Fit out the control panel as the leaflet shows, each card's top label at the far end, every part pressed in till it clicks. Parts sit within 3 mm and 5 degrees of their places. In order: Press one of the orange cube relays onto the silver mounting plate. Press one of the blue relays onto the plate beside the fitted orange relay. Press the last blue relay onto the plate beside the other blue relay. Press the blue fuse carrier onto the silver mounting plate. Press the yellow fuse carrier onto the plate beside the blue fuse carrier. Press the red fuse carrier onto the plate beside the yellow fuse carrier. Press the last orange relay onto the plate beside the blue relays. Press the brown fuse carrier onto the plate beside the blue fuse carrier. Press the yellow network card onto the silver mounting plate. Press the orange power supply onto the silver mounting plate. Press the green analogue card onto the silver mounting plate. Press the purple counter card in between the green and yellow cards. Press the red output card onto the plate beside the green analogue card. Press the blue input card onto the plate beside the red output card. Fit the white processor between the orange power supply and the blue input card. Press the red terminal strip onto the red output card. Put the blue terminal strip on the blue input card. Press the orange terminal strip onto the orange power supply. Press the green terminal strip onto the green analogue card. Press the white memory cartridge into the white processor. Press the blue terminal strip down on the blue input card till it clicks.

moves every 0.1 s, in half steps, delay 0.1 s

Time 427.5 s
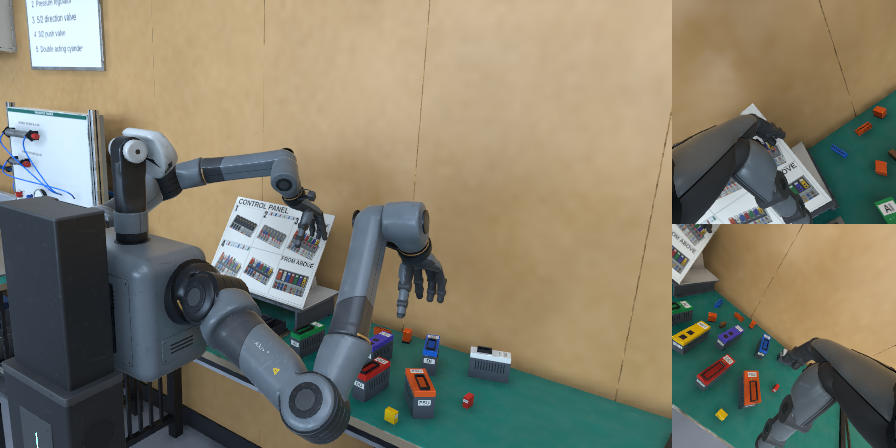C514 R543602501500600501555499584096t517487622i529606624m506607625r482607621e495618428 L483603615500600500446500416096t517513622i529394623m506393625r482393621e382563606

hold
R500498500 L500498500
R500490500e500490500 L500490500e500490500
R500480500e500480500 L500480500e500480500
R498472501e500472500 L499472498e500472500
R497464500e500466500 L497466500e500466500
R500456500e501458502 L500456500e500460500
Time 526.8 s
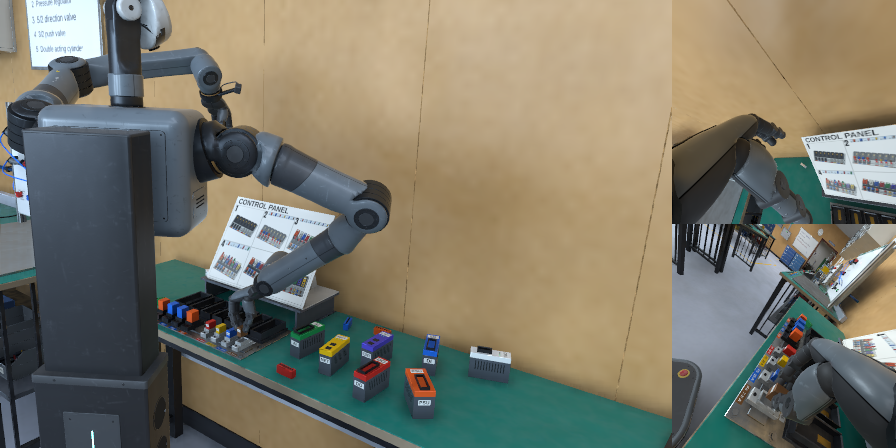C514 R441657582496600502419495558008t517532623i524556624m506555624r487542557e518557521 L412537655500600500497500400096t517513622i529394623m506393625r482393621e329497595

R501520501496492501500
R501520501
R501526499
R501530499
R501528499
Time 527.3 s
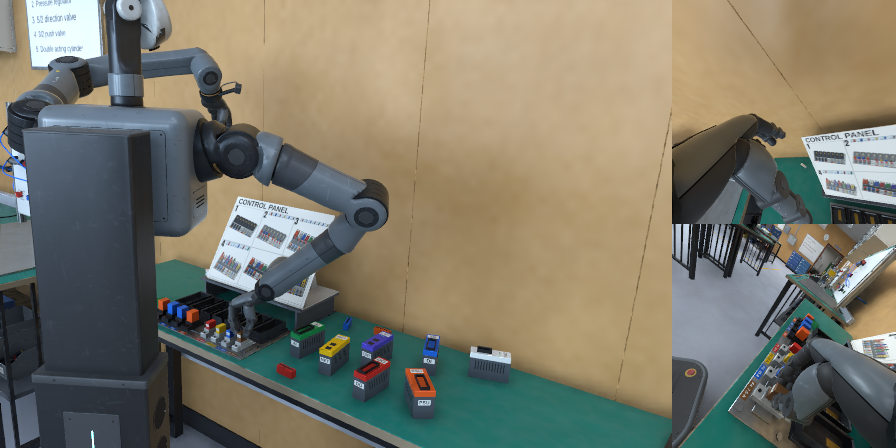C514 R441661582495600500416496553008t517531623i524556624m506555624r487542557e517558526 L412537655500600500497500400096t517513622i529394623m506393625r482393621e329497595

hold
hold
R503506500
R503494500
R500494500
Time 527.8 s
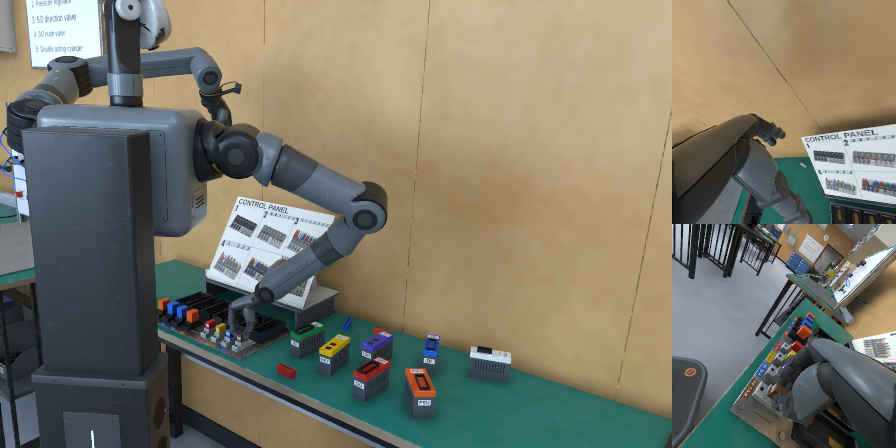C514 R441662582495600500416496553008t517531623i524556624m506555624r487542557e517559526 L412537655500600500497500400096t517513622i529394623m506393625r482393621e329497595

R500494500
hold
hold
R500500500t503525490i499486494m500487493
R500506500t501509498i500495499m500496498
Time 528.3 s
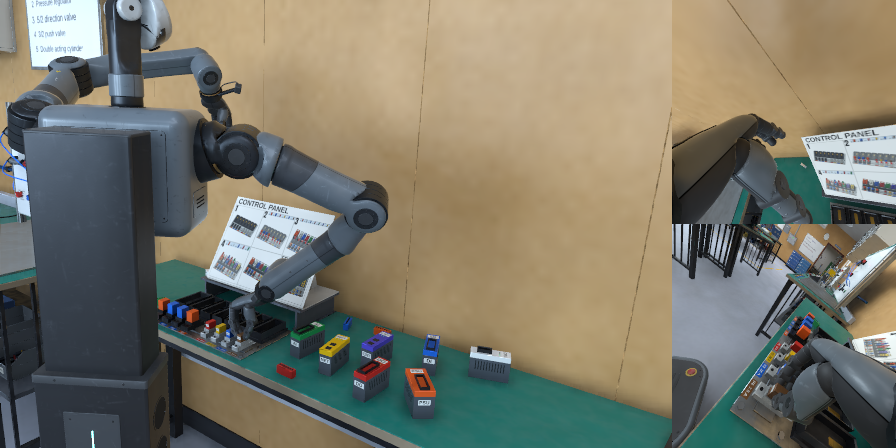C514 R441662582495600500416496553008t517532623i524556624m506555624r487542557e517559526 L412537655500600500497500400096t517513622i529394623m506393625r482393621e329497595

Rt500499500i500501500m500501500
R501504499t500499500i500502500
R501498499t500499500i500502500m500502500
R504490499t500498500i500502500m500503500
R513478496t500495500i501507500m500508500r500499501
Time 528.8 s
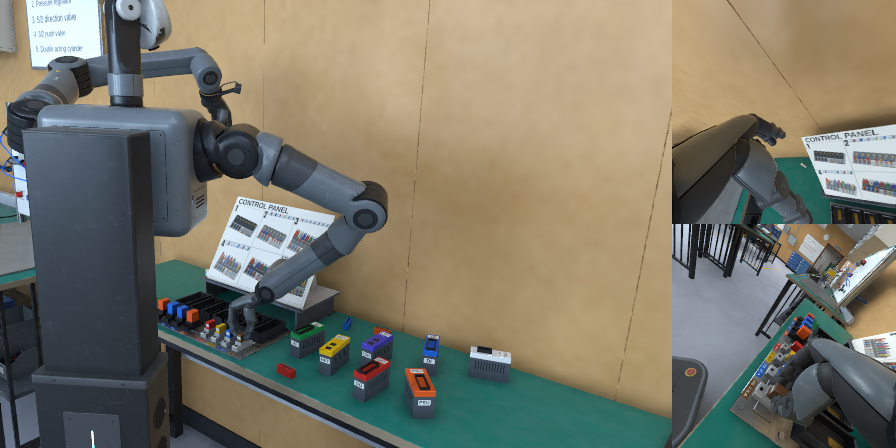C514 R441662582495600500416496553012t517529623i525559625m506557625r487542557e517559526 L412537655500600500497500400096t517513622i529394623m506393625r482393621e329497595

R530466491t500491500i501514499m500515499r500499505
R557462482501498499500t500487500i502520498m500520498r500499505
R579464476500498497500t500484500i502518500m500518500r500499506
R596466471t500490500i501510500r500499505
R606468470499498499500i500503501m500504501
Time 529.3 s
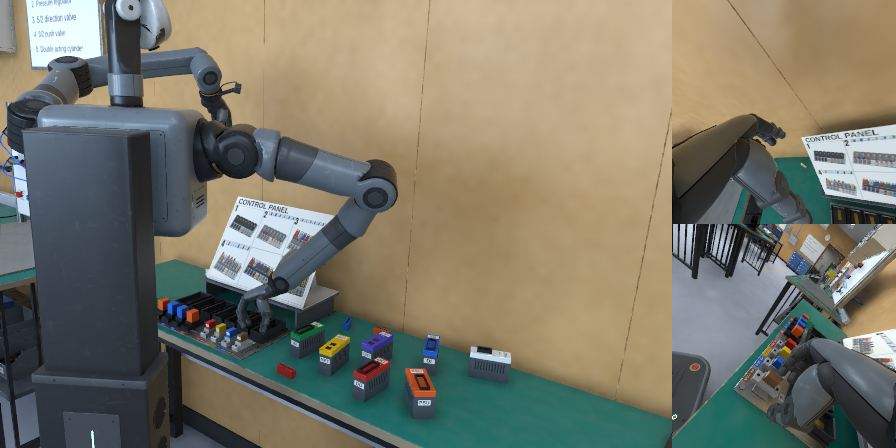C514 R455653578496600500415497553052t517513623i527581624m506581624r487540563e523539523 L412537655500600500497500400096t517513622i529394623m506393625r482393621e329497595

R609470470500498497500r500500502
R609470470500498497500
R610474465500498497500r500500501
R610480465500498497500
R604494468499498496500
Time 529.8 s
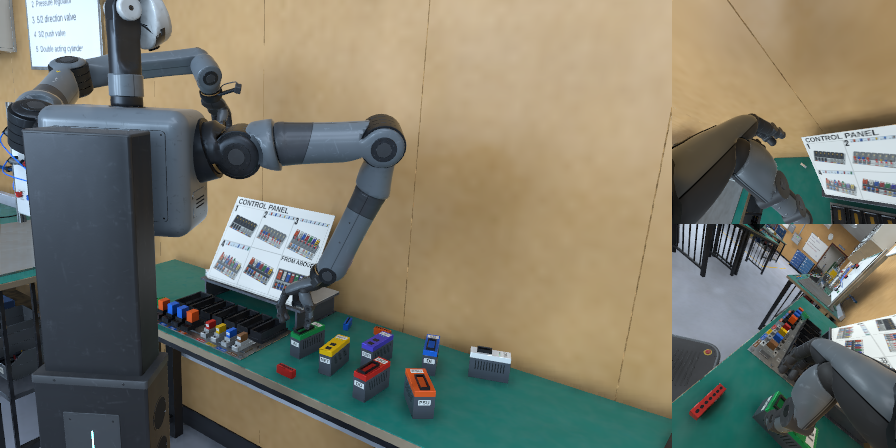C514 R482645570498600501414498551056t517510623i527582625m506583624r487540566e522521520 L412537655500600500497500400096t517513622i529394623m506393625r482393621e329497595

R594506472
R570520478499498499500
R549528485
R526526492
R511516498
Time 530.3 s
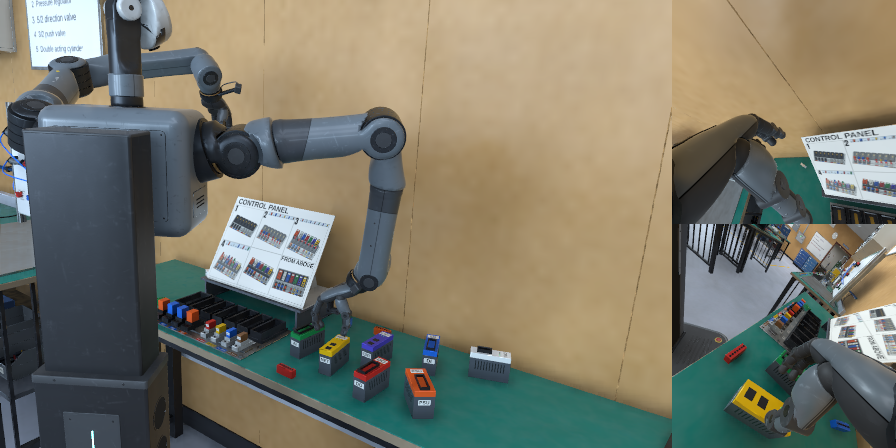C514 R503648564500600500413500550056t517510623i527582625m506583624r487540567e522519519 L412537655500600500497500400096t517513622i529394623m506393625r482393621e329497595

R500508500
hold
hold
hold
hold
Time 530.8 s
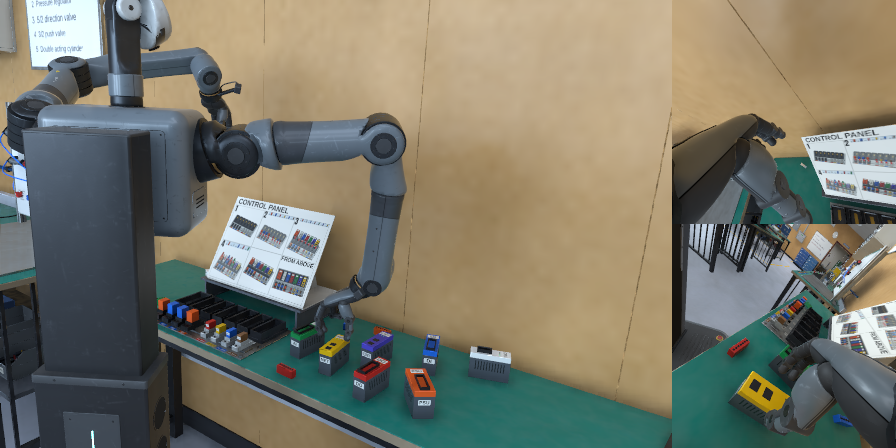C514 R505650563500600500413500550056t517510623i527582625m506583624r487540567e522522519 L412537655500600500497500400096t517513622i529394623m506393625r482393621e329497595

R501508499t500506500i500495500m500495500
R503516500
R501526501i500495500m500495500
R501532501500498500500t500504500i499495500m500495500
R501530499t500504500i499494500m500495500
R500520500i499494500m500495500
